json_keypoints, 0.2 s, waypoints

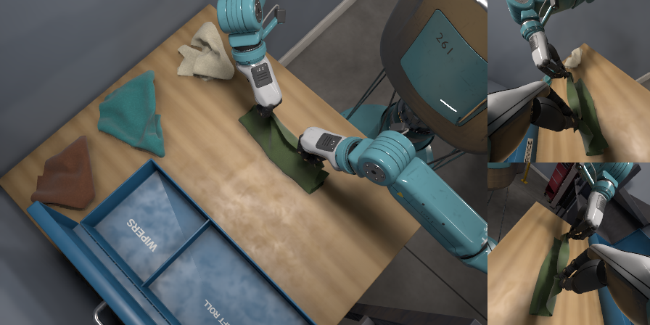R 456 -178 960, 0 -1 -100, 20 98 -1, 0, tips 15 43 125, 24 53 126, 4 43 124. L 437 -27 959, -1 1 -100, -39 92 1, 0, tips 13 -40 125, 17 -51 125, 4 -44 124. Base. Camera 713 104 1773, -17 -24 -96, -82 57 1
{"right": {"points": [456.6, -176.3, 1079.7, 454.4, -187.6, 959.9, 458.4, -168.0, 959.6], "thumb": [15.3, 42.5, 124.6], "index": [24.0, 52.8, 126.5], "middle": [3.9, 43.1, 123.6]}, "left": {"points": [437.4, -28.2, 1079.3, 432.8, -17.5, 959.5, 440.5, -35.9, 959.2], "thumb": [12.6, -39.8, 125.3], "index": [17.2, -50.8, 125.5], "middle": [4.0, -44.2, 124.1]}, "base": [0.0, 0.0, 0.000]}

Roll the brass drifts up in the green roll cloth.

{"right": {"points": [446.3, -177.5, 1073.7, 443.9, -188.9, 953.9, 447.8, -169.3, 953.6], "thumb": [17.6, 61.7, 116.6], "index": [19.9, 37.3, 120.2], "middle": [4.4, 40.4, 122.0]}, "left": {"points": [426.9, -29.5, 1073.3, 422.3, -18.7, 953.5, 430.0, -37.2, 953.2], "thumb": [16.6, -62.3, 116.6], "index": [19.3, -36.0, 119.9], "middle": [4.7, -40.2, 121.8]}, "base": [-0.1, -0.1, 0.000]}
